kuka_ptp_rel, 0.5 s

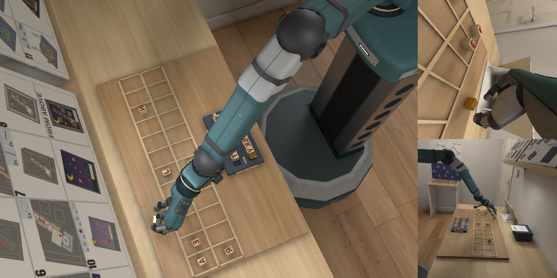R joints -21 77 69 -18 -54, 755 241 61, 56 -31 -77, 48 87 0, 20, tips 15 23 125, 15 71 126, 7 44 74. Torso joints 779. Base. Camera 753 526 1206, -17 -35 -92, -92 38 2

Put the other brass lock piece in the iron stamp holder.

PTP_REL {A1 -0.10, A2 1.72, A3 -0.63, A4 -2.43, A5 -1.72}
GRIP(19.7)
